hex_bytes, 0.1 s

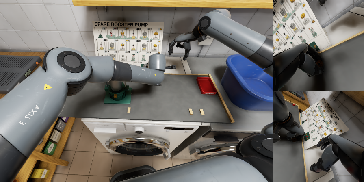R 228 381 559, 1 100 0, -74 1 68, 67, tips 16 5 124, 27 88 125, 6 89 125, -13 41 67. L 85 517 516, 0 100 0, 21 0 -98, 22, tips 17 -27 124, 25 -67 125, 6 -65 125, -13 -40 67. Base. Head -12 52. Camera 546, 0 78 62, 100 0 0

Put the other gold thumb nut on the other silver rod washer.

8008008008008008004A7800800800800800800800800800800800800800800800800800800EEB7FF8288028008008008007C97F7800800800800800800800800
